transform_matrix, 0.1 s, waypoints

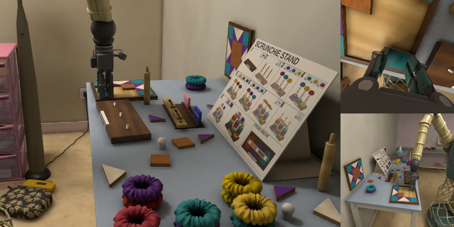R 622 41 32, 0 0 -100, -26 -96 0, 49. Base. Camera 110 -1238 474, 49 79 -36, 85 -52 3
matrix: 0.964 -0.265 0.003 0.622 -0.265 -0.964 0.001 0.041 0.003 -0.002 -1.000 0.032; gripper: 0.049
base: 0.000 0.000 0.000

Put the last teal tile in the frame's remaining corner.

matrix: 0.964 -0.265 0.004 0.620 -0.265 -0.964 0.001 0.040 0.004 -0.002 -1.000 0.032; gripper: 0.047
